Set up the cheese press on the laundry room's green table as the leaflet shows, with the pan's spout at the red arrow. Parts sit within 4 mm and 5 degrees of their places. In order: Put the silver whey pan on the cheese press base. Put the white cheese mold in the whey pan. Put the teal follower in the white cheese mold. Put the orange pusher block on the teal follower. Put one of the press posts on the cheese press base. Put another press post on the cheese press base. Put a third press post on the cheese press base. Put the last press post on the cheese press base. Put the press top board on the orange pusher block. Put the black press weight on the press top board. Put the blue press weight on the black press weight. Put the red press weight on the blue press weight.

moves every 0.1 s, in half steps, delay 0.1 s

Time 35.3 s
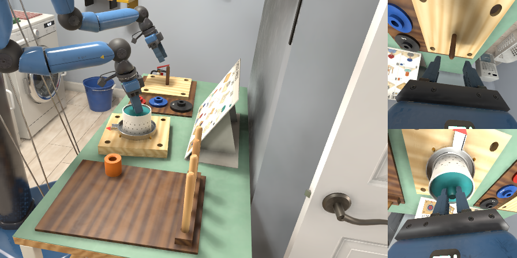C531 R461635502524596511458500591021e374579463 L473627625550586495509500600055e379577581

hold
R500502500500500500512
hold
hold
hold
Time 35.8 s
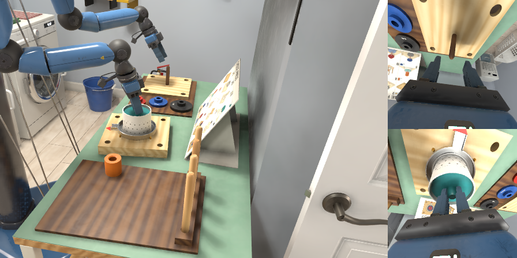C531 R461636502524596511458500591022e374579463 L473627625550586495509500600055e379577581

hold
hold
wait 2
R500476500
R499452498
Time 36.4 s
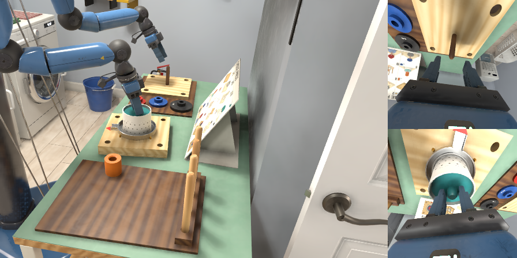C531 R461636502524597511458500591033e374579463 L473627625550586495509500600055e379577581

R497436488
R493436471499500498540
R489466443501500497540
R486502416501500497540
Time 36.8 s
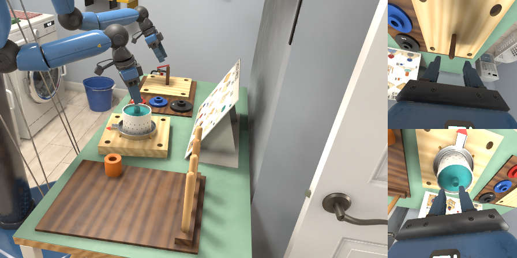C531 R460623498525596511458501591033e373579462 L473627625550586495509500600055e379577581

R484522406502500496540
R482528407502500496532
R483530408
R483530408499502496500
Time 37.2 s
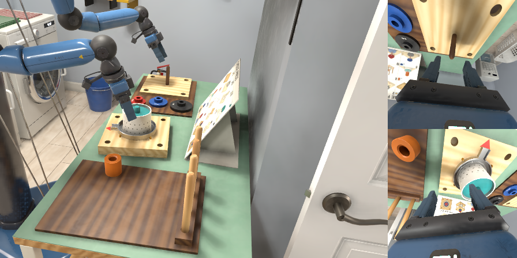C531 R456628477527595513458500591082e362579460 L473627625550586495510500600055e379577581

R483530408
R484530410501500497500
R485534414501500497500
R489538424499500496500
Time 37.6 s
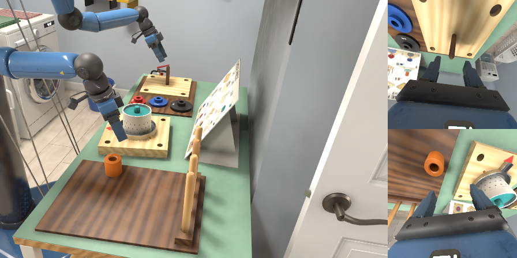C531 R453634457530595514458500591082e357578464 L473627625550586495510500600055e379577581

R491538449
R494534473
R498520489
hold
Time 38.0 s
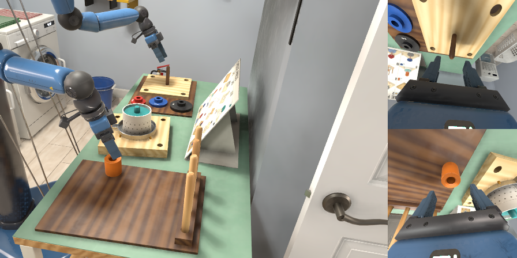C531 R451642448531594514458500591082e358578467 L473627625550586495509500600055e379577581

hold
R502520499500500500486
R502540499
R501550502
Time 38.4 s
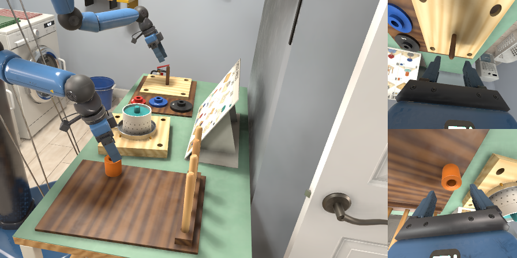C531 R451646448531594514458501591082e358578466 L473627625550586495509500600055e379577581

R501554502
R500546500
R500532500
R498516501
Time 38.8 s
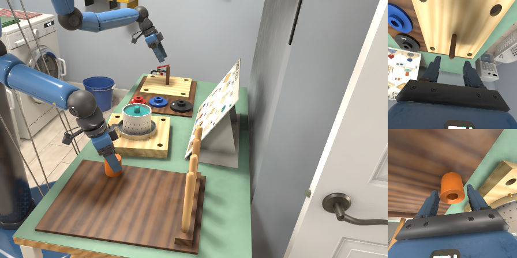C531 R451655448531594514458500591068e360579466 L473627625550586495509500600055e379577581

hold
hold
hold
R500498500502500499460
R500500500502500499460
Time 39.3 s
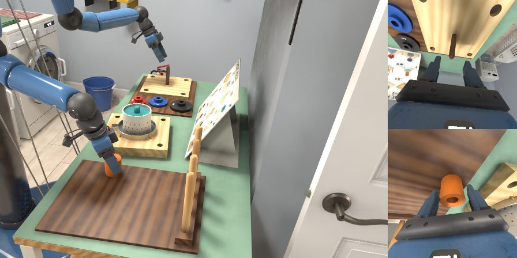C531 R451657448531594514458501591068e361579465 L473627625550586495509500600055e379577581

R499500498500500500460
hold
R500498500500500500460
R500500500500500500490
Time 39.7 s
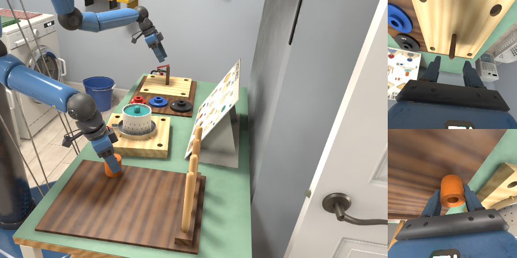C531 R451657448531594514458500591052e361579466 L473627625550586495509500600055e379577581

R500500500500500500490
R500500500500500500490
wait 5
R500474500
R500446500
R501422502
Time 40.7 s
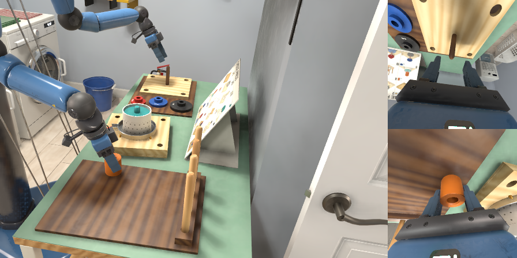C531 R451655448531594514458500591052e360578466 L473627625550586495509500600055e379577581

R502410511
R505414537
R511426564
R516440583500500500500
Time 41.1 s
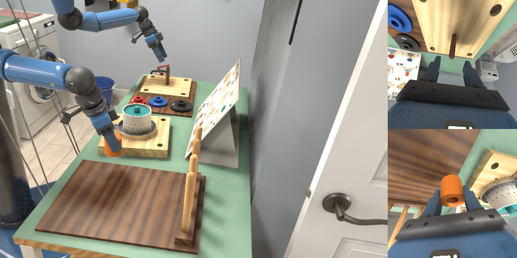C531 R452637451531594514458500591052e357578466 L473627625550586495509500600055e379577581

R517454592
R519464595
R518468598
R519470600
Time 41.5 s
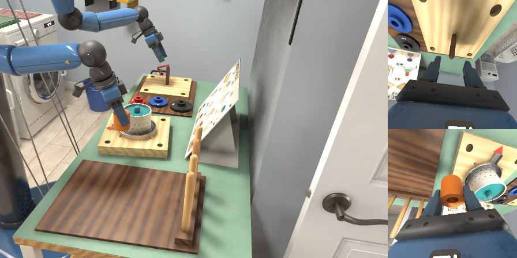C531 R455626471531594513458501591052e357578461 L473627625550586495509500600055e379577581

R518472601
R518476598
R517484589
R511504564
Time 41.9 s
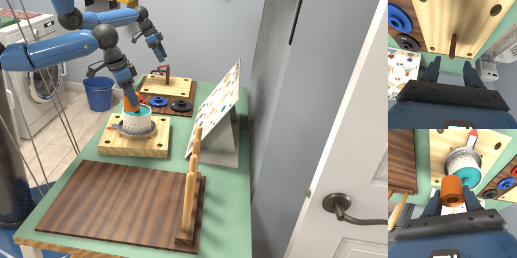C531 R459620493532594513459501591052e366579460 L473627625550586495509500600055e379577581

R506518539
R503516515
hold
hold
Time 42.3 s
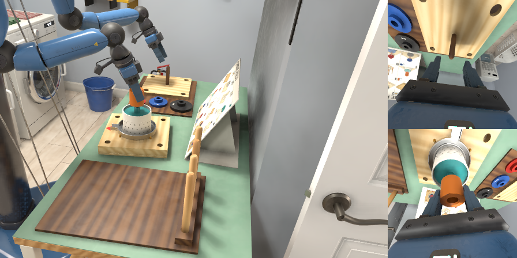C531 R461622503531594514458501591052e371579461 L473627625550586495509500600055e379577581

R500498500
R501500502
R501512502
R500524500501500497500
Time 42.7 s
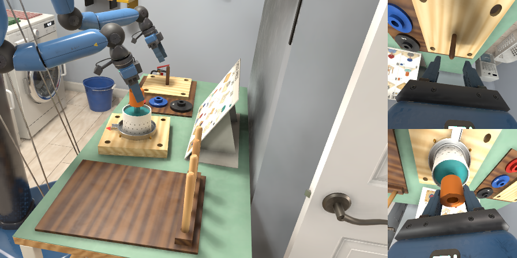C531 R461622502531594514458500591052e371579461 L473627625550586495509500600055e379577581

R499528498
R499524498
R499522498
R499520498
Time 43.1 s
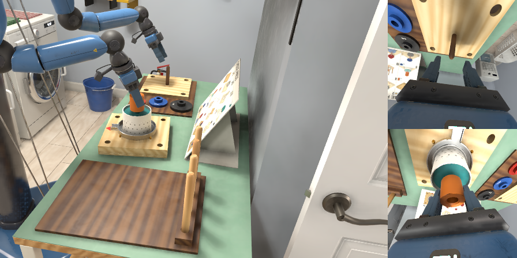C531 R461628503533593514458501591052e370579461 L473627625550586495509500600055e379577581

R500512500
hold
hold
R498502501500500500513
hold
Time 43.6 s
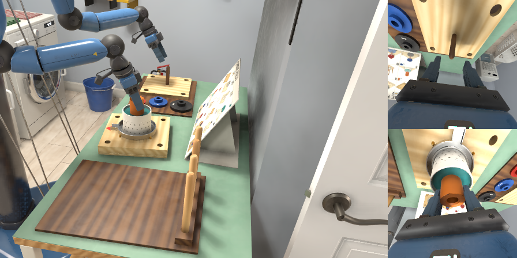C531 R461631502532594514458501591051e370579461 L473627625550586495509500600055e379577581

hold
hold
hold
hold
hold
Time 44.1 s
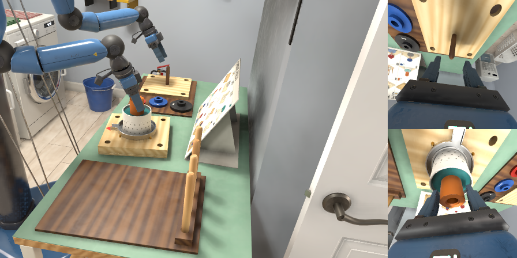C531 R461631503532594514458501591064e369579461 L473627625550586495509500600055e379577581

hold
R492476495
R485452491
R483432485
R486422475500502500491
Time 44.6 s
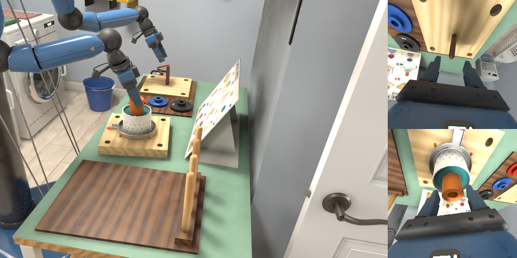C531 R459624501532594514458501591064e368579460 L473627625550586495509500600055e379577581

R511436455502504499500
R543458434502506496500
R561472425501506494500
R567480423501506494500
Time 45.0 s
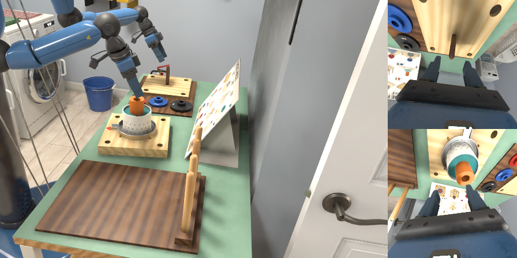C531 R462612492534593515461500592064e368579461 L473627625550586495510500600055e379577581

R567486423501506494500
R565486424500506493500
R563484425500508493500
R565482424501508494500
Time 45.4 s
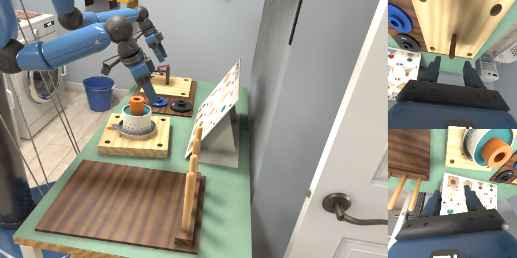C531 R478608473539591514465500594055e378579462 L473627625550586495509500600055e379577581

R565484424501506494500
R565484424501506494500
R564484422501508494500
R565484424503508493500
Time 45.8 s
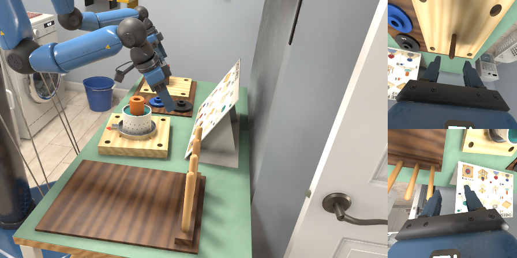C531 R493604456544589514470500595055e390577459 L473627625550586495509500600055e379577581

R564490430503506493500
R559496437501504494500
R546508458499504496500
R532516479
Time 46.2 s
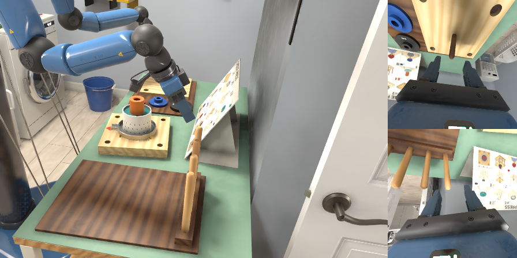C531 R507603441548587513474500597055e403573453 L473627625550586495509500600055e379577581

R516512495
hold
hold
hold
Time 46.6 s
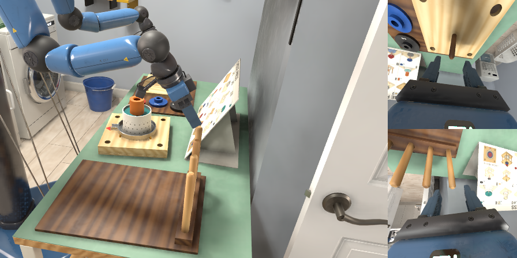C531 R510605439548587513474500597055e406572452 L473627625550586495509500600055e379577581

R511516502500500500481
R521536503
R525546505
R526548507
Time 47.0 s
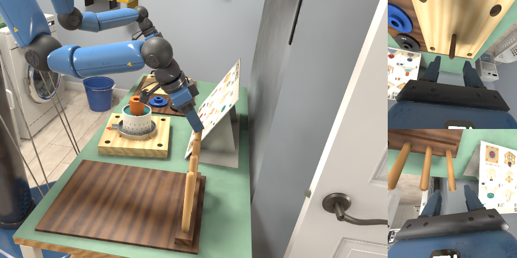C531 R513610440548587513474500597050e407571452 L473627625550586495509500600055e379577581

R523538506
R515526505
R507514503
hold
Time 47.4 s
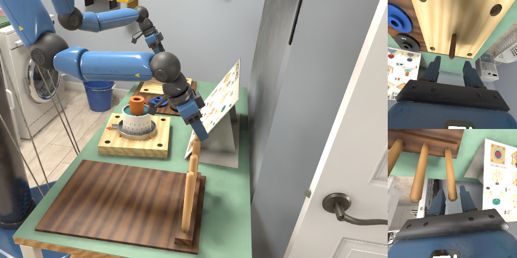C531 R517618441548587513474500597036e411570452 L473627625550586495509500600055e379577581

hold
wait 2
R500500500500502500464
hold
hold
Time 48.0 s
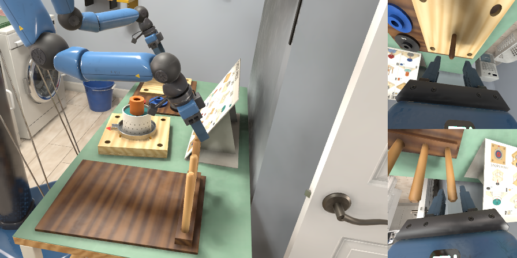C531 R517618441548587513475500597036e411570452 L473627625550586495509500600055e379577581

hold
hold
hold
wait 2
R498478501
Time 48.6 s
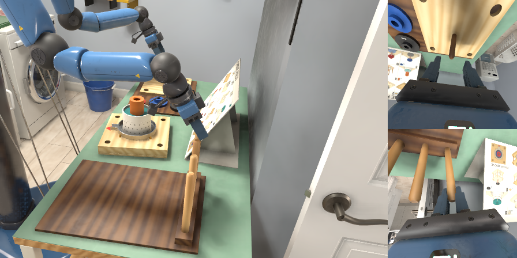C531 R517618441548587512475500597019e411570452 L473627625550586495509500600055e379577581

R498454501
R498436501
R497430507500498500500
R486442538500496500500
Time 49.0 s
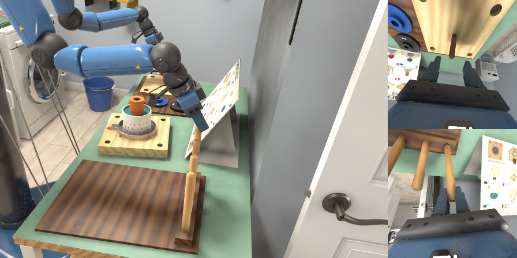C531 R517610441549587512475500597019e411570452 L473627625550586495509500600055e379577581

R473462572500496500500
R466484591500496500500
R464496595500494500500
R464502595500494500500
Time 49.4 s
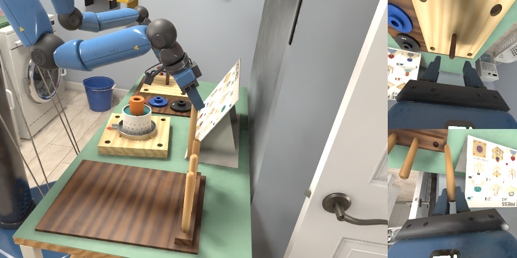C531 R512601455548587513473500596019e407572457 L473627625550586495509500600055e379577581

R464502595502494499500
R464504595502494499500
R466504594501494502500
R464502595501494502500
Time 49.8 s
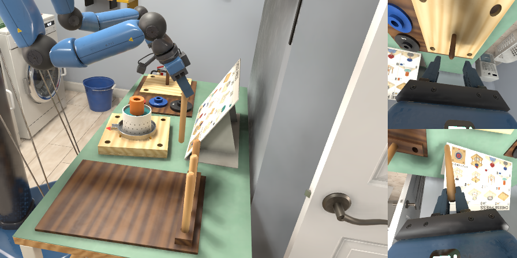C531 R504601476548586516468500595019e400575463 L473627625550586495509500600055e379577581

R465502597500494500500
R464504595500494500500
R466502594500494500500
R466502594502494499500
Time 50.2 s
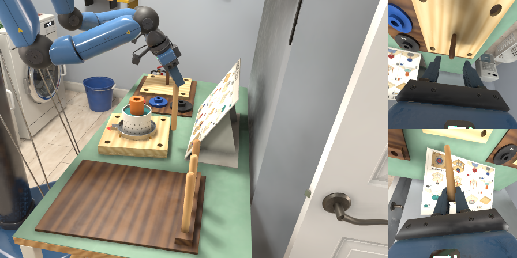C531 R496602497547587517464501593019e395576468 L473627625550586495509500600055e379577581

R464504595502494499500
R465508589501494502500
R470512582501494502500
R478520557
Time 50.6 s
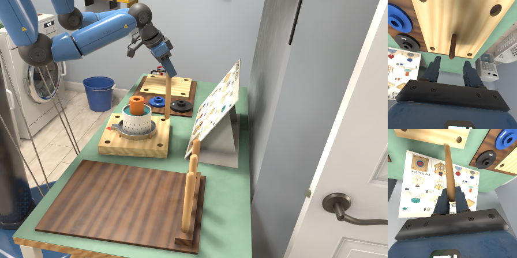C531 R490603516547586519461501592019e393576472 L473627625550586495509500600055e379577581

R488526529500498500500
R495520510500498500500
hold
hold
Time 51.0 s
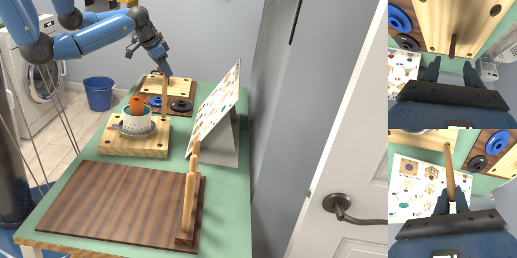C531 R486608527546587520459500591019e392576474 L473627625550586495509500600055e379577581

hold
R498514501
R498528501
R500530500
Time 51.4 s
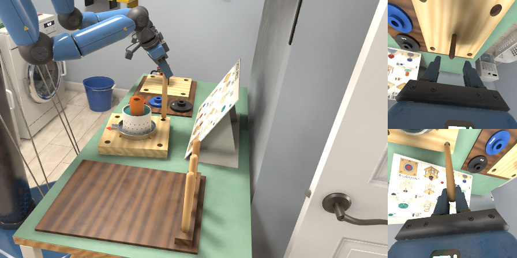C531 R486609527546586521458500591019e392576474 L473627625550586495509500600055e379577581

R500528500
R499528498
R499524498
R499514498
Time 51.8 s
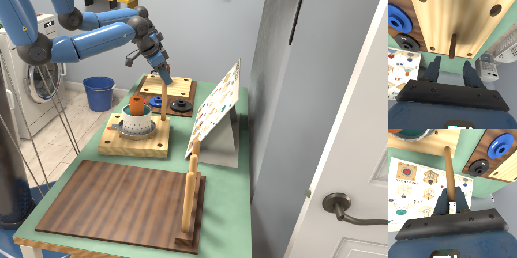C531 R486616527546587521458500591019e391576473 L473627625550586495509500600055e379577581

R500504500
R498502501498500501500
hold
R499502498501500502515
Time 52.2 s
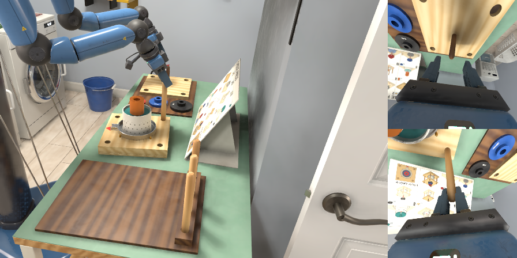C531 R485618527546586521458500591019e391576473 L473627625550586495509500600055e379577581

hold
hold
R498502501498500501500
hold
